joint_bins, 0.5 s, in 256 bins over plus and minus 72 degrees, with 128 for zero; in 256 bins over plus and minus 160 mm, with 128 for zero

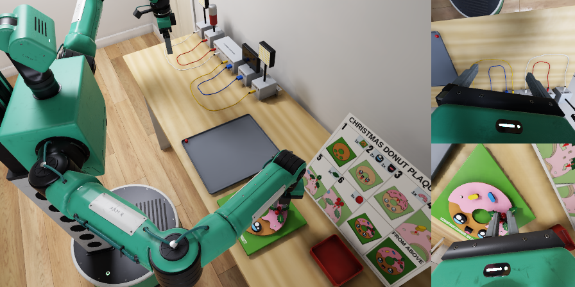R joints 96 48 -102 83 -85 83 -41, 670 -343 57, 0 0 -100, 97 -26 0, 18. L joints 147 69 -124 123 116 -98 49, 421 353 260, 0 0 -100, 0 100 0, 110. Torso joints 566. Base. Camera 425 -756 925, 9 63 -77, 98 -21 -6

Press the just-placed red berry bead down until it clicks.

128 128 128 128 128 128 128 0 128 128 128 128 128 128 128 255 128 128 128 128
